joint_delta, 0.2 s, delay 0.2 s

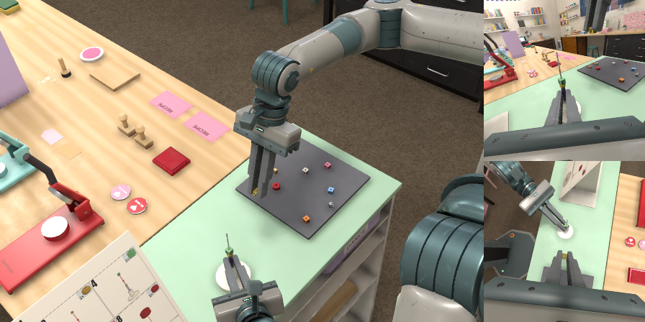R joints 77 10 -80 103 -100 82 -2, 512 128 1000, -2 31 -95, 100 5 -1, 12. L joints -21 40 -10 126 -144 23 -5, 498 240 867, 81 -48 -34, -51 -86 -1, 9. Torso joints 772. Base. Camera -4 624 1833, 52 -46 -72, -73 -68 -8

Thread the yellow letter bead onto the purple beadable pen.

R501377485401463487557488 L501499500501498505500491 B500500500
